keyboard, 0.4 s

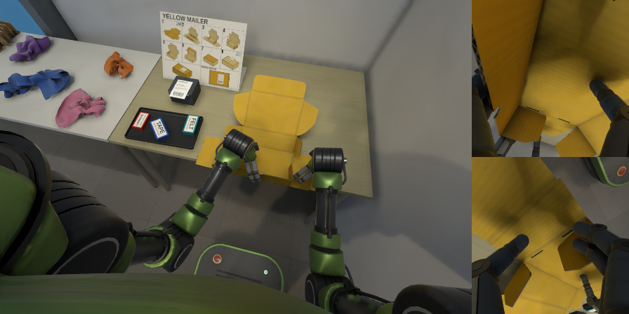R 266 751 353, -19 98 10, -75 -8 -66, 55, tips 0 -36 146, 12 36 147, -12 35 146. L 77 776 388, 32 93 -17, -1 18 98, 101, tips 0 59 145, 12 -58 146, -12 -59 146. Base. Camera 806, 0 87 49, 100 0 0

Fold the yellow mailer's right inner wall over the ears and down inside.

R> d6 r3 s3 i1 q2 l2 L> x4
